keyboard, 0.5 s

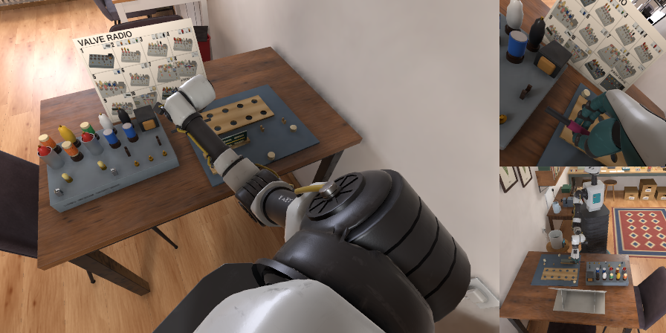R -184 587 598, 0 100 0, -47 0 88, 8, tips 15 36 124, 23 59 125, 6 59 125, -10 42 56, -22 41 51. Base. Head -49 53. Camera 698, 2 81 59, 100 -2 0

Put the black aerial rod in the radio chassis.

> a110 r17 s39 x8
